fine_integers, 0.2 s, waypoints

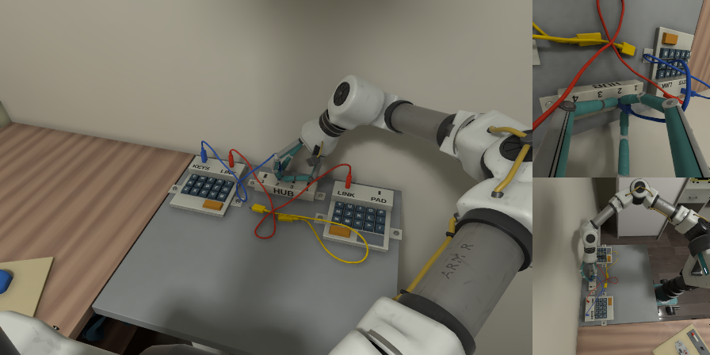R 671 -28 50, 10 52 -85, 45 74 50, 14, tips 0 -13 200, 12 -2 196, -10 12 197. Base. Camera -21 -202 673, 71 22 -67, 28 -96 -2
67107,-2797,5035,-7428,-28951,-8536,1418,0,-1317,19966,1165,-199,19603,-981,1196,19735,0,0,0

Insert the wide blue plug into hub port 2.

67127,-2865,4489,-7426,-28954,-8524,0,0,-1311,19968,-130,13,19301,172,388,19296,-2,4,0
